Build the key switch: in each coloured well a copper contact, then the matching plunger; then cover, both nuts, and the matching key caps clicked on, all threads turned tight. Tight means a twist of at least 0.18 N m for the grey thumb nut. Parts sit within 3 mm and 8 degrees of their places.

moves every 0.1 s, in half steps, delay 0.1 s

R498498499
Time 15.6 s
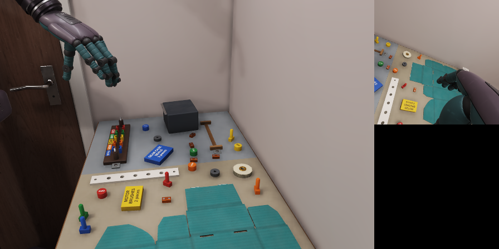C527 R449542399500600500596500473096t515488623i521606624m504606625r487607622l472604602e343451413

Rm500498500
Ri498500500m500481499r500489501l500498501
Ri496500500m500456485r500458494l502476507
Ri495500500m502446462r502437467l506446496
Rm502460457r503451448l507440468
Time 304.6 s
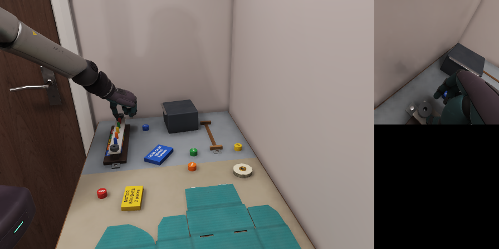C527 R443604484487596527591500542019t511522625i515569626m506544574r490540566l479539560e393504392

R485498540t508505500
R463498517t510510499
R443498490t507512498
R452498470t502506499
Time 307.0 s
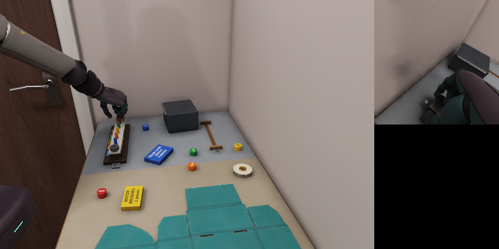C527 R434604486488595528591500542017t517526624i516572626m506544574r490540566l479539560e387503392

R512500457i499493499
R533500483i500491499
R557500510i500493499
R547500527i500498500
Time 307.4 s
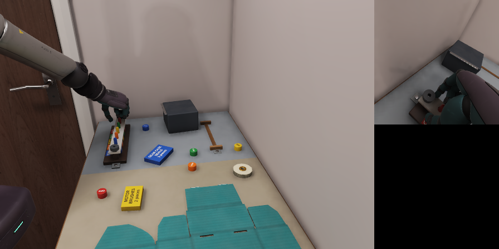C527 R438604480488595527591500542018t515524625i515570625m506544574r490540566l479539560e388502389

R516500530i500501500
R490498531i500502500
R482498533
R485498540
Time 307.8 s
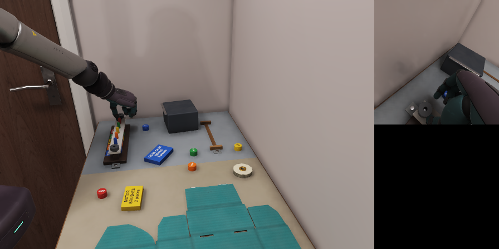C527 R443605484487596527591500542019t511522624i515569625m506544574r490540566l479539560e393504392

R484498541t508505500
R462498519t510510499e483502507
R443498490t508513499
R453498468t503506499
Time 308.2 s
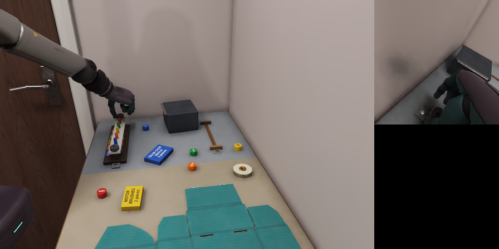C527 R440605490487595527591500542020t515521625i515569625m506544574r490540566l479539560e392506395

R482496464t499500500
R508500466t497497500
R516500463
R514500453
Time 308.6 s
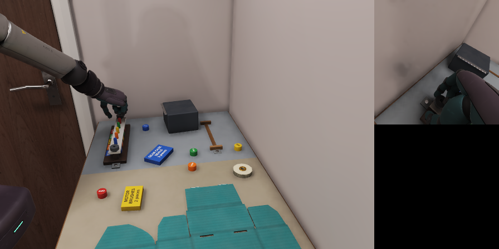C527 R434604486488595528591500542017t517526624i515572626m506544574r490540566l479539560e388503392

R507500452i499493499
R500500467i500492499
R497500483i501493499
Ri501498500
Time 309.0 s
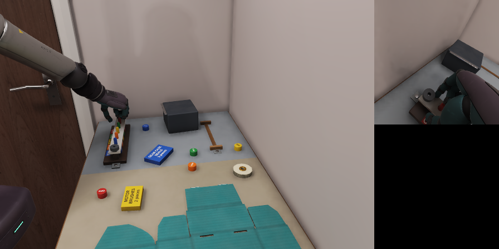C527 R437604479488595527591500542018t515524624i515570625m506544574r490540566l479539560e388501388

Ri500501500
hold
hold
R534498512
R560498527
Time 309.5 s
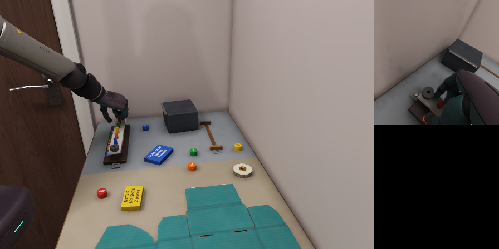C527 R436605479488595527591500542018t515524624i515569625m506544574r490540566l479539560e388501388

R551500533
R517500533
R490498531
R482498533
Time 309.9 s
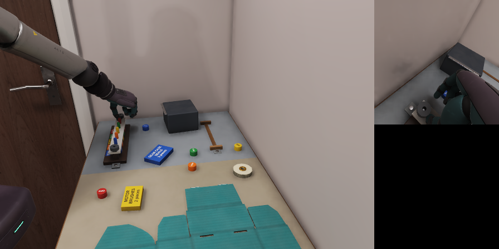C527 R443605484487596527591500542019t512522624i515569625m506544574r490540566l479539560e394504391

R484498541t505502501
R484500541t509504501
R463500517t510509500
R442500487t507512499
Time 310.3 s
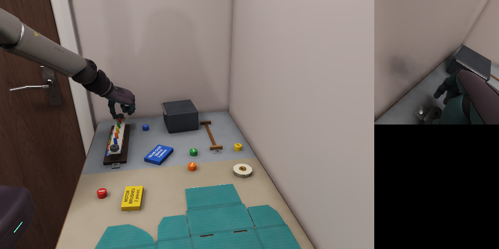C527 R441605489487596527591500542026t512515625i515569625m506544574r490540566l479539560e393506394

R450498469t502506499
R482496464t498500500
R508498466
R518500462
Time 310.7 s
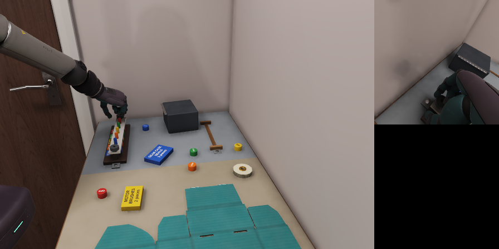C527 R434604486488595528591500542017t517526624i516572625m506544574r490540566l479539560e388504393

R513500455t499499500i499496500
R512500457t499499500
R533500483i500492499
R557500510i500493499
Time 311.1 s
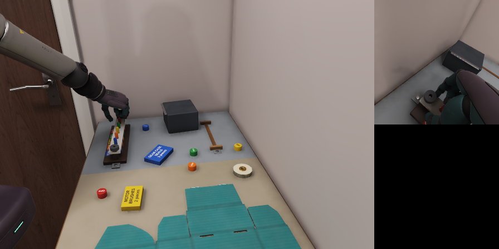C527 R437604480488595527591500542018t515524624i515572626m506544574r490540566l479539560e388502389

R547500527i500498500
R516500530i500501500
R490498531
R482498533i500501500
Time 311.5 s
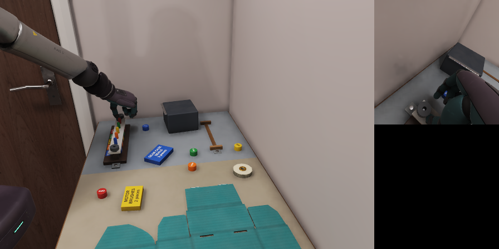C527 R443605484487596527591500542019t512522624i515569625m506544574r490540566l479539560e393504391

R485498540t505502500
R485500540t509504500
R462500519t512509500
R443498490t509512499
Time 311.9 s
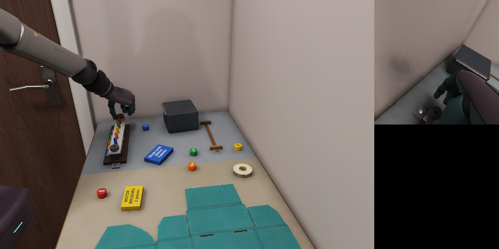C527 R440605489487595527591500542025t513517625i515570625m506544574r490540566l479539560e393506394

R452498470t503506500
R482496464t498500500
R509500464t497498500
R516500463t497498500
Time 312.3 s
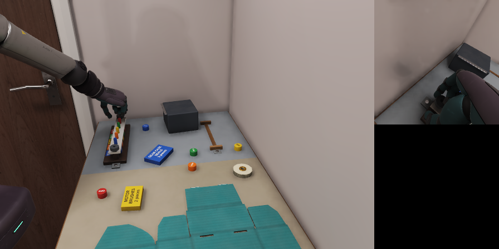C527 R434605486488595528591500542017t517526624i516572626m506544574r490540566l479539560e387504393

R516500454
R512500457i499493499
R533500483i500492499
R556500512i500493499
